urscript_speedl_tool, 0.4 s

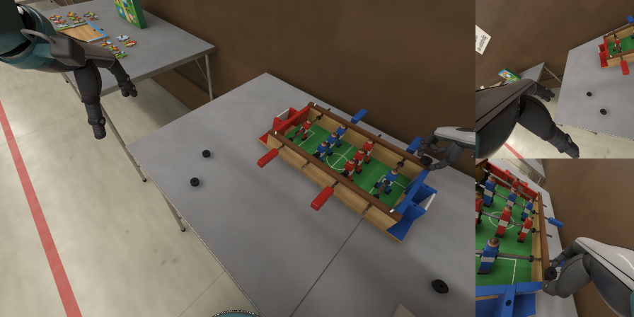R 523 456 369, 0 100 -1, -12 1 99, 19, tips 16 23 124, 15 71 126, 6 43 74. L -214 236 305, 0 100 -3, -8 -3 -100, 96, tips 15 12 123, 21 -106 124, 4 -106 125. Base. Camera 554, 0 77 63, 100 0 0

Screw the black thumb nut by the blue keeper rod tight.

speedl(in_tool([-0.002, 0.000, 0.000, -0.02, 0.00, -1.38]), a=5) # right
rq_move(205) # right
set_thumb([0.000, 0.000, 0.000]) # right
set_index([0.000, 0.000, 0.000]) # right
set_middle([0.000, 0.000, 0.000]) # right
speedl(in_tool([0.000, 0.000, 0.000, 0.00, 0.00, 0.00]), a=5) # left
rq_move(0) # left
set_thumb([0.000, 0.000, 0.000]) # left
set_index([0.000, 0.000, 0.000]) # left
set_middle([0.000, 0.000, 0.000]) # left
set_base([0.000, 0.000, 0.000])
